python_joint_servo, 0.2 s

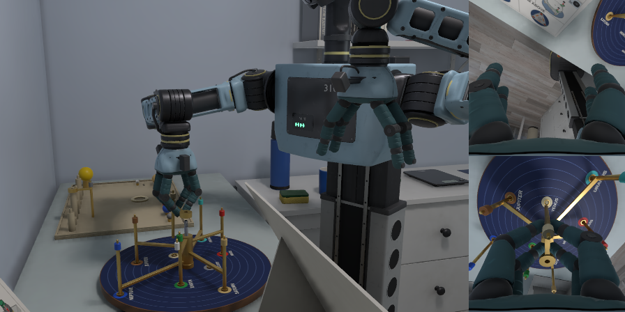R joints 75 40 -74 108 80 -99 -102, 445 -131 139, 0 0 -100, -98 22 0, 1, tips 19 -8 130, 19 9 131, -19 9 131, -19 -8 131. L joints 114 69 -85 120 -68 109 -35, 371 263 307, 0 0 -100, 0 -100 0, 112, tips 19 66 131, 19 -66 131, -19 -66 131, -19 66 131. Torso joints 720. Base. Camera 1007 615 448, -69 -70 -21, -71 70 0
right.servo_j([1.304, 0.705, -1.291, 1.888, 1.405, -1.729, -1.781])
right.gripper.move(0.001)
right.move_thumb(0.019, -0.008, 0.130)
right.move_index(0.019, 0.009, 0.131)
right.move_middle(-0.019, 0.009, 0.131)
right.move_ring(-0.019, -0.008, 0.131)
left.servo_j([1.986, 1.199, -1.486, 2.093, -1.191, 1.895, -0.607])
left.gripper.move(0.112)
left.move_thumb(0.019, 0.066, 0.131)
left.move_index(0.019, -0.066, 0.131)
left.move_middle(-0.019, -0.066, 0.131)
left.move_ring(-0.019, 0.066, 0.131)
torso.move(0.720)
base.move(0.000, 0.000, 0.000)

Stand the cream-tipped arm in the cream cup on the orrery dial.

right.servo_j([1.294, 0.706, -1.291, 1.872, 1.412, -1.719, -1.805])
right.gripper.move(0.000)
right.move_thumb(0.019, 0.019, 0.113)
right.move_index(0.019, -0.031, 0.097)
right.move_middle(-0.019, -0.031, 0.097)
right.move_ring(-0.019, 0.032, 0.097)
